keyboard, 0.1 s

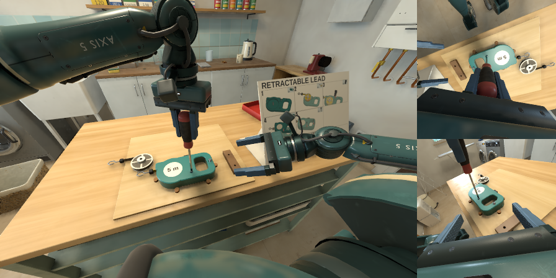R 91 288 285, -90 39 18, 20 1 98, 110. L -53 202 281, 0 100 0, -96 1 28, 29. Base. Camera 395, 0 62 78, 100 0 0

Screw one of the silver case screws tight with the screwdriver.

L> a1 r1 q10 x28
